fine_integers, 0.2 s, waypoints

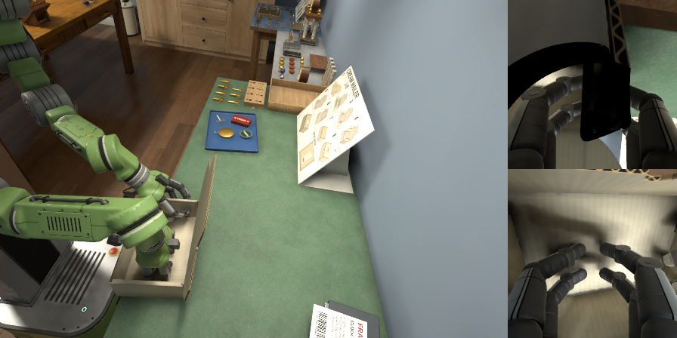R 533 -139 840, -3 23 -97, -13 96 23, 16, tips 19 -15 146, 18 17 147, -18 17 147, -18 -15 146. L 543 3 852, 62 7 -78, -11 99 1, 8, tips 19 12 143, 18 -12 142, -18 -12 143, -18 11 143. Base. Camera 716 -446 1495, 1 71 -70, 99 10 12
53332,-13884,84031,2021,-30978,-3629,1591,1891,-1489,14594,1842,1702,14681,-1842,1673,14685,-1842,-1535,14635,54344,304,85193,-1352,24641,566,831,1854,1203,14331,1842,-1228,14239,-1842,-1158,14269,-1842,1057,14326,0,0,0

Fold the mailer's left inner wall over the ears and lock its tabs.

53133,-13812,83039,2010,-30930,-3729,2655,1692,-2558,14984,1842,1660,14675,-1842,1685,14681,-1842,-2535,14935,54234,227,85195,-1170,23059,607,94,1854,703,14232,1842,-628,14139,-1842,-458,14069,-1842,257,14026,0,-1,-3
